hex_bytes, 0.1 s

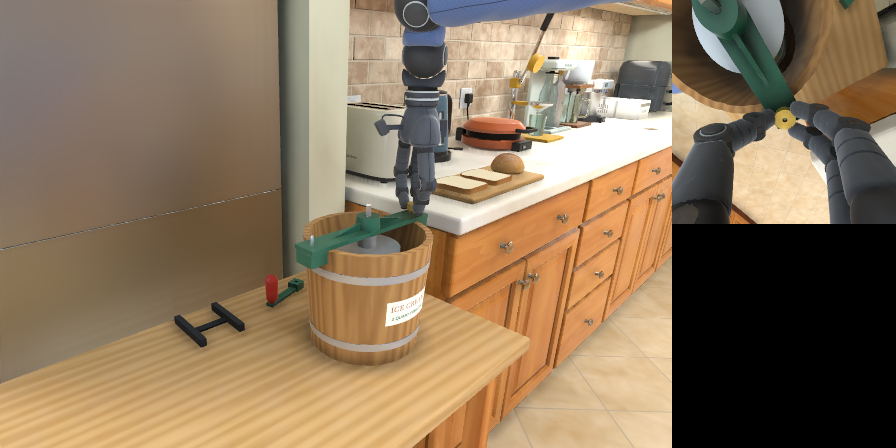R 157 270 895, 1 100 0, -17 1 99, 15, tips 0 -21 177, 15 17 177, -15 16 177. Base. Camera 513, 1 34 94, 100 -2 0

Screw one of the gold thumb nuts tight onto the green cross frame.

8017FE7F98067FF7F8FFC8007D681180081780880081B80D800800800
